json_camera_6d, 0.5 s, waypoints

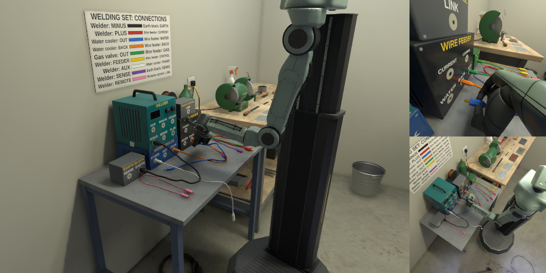R -48 47 1603, -40 73 55, 53 -31 79, 3, tips 20 40 127, 24 69 131, 8 54 75, -14 52 67. Base. Camera 1480, 0 -93 -37
{"arm": {"position": [-0.048, 0.047, 1.603], "rotation": [-0.745, -0.613, 0.262, 0.530, -0.306, 0.791], "gripper": 0.003, "thumb": [0.020, 0.040, 0.127], "index": [0.024, 0.069, 0.131], "middle": [0.008, 0.054, 0.075], "ring": [-0.014, 0.052, 0.067]}, "base": [0.000, 0.000, 0.000]}

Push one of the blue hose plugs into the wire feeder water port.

{"arm": {"position": [-0.078, 0.059, 1.627], "rotation": [-0.750, -0.608, 0.262, 0.526, -0.307, 0.793], "gripper": 0.000, "thumb": [0.025, 0.064, 0.115], "index": [0.029, 0.046, 0.116], "middle": [0.008, 0.054, 0.076], "ring": [-0.014, 0.052, 0.067]}, "base": [0.000, 0.000, 0.000]}
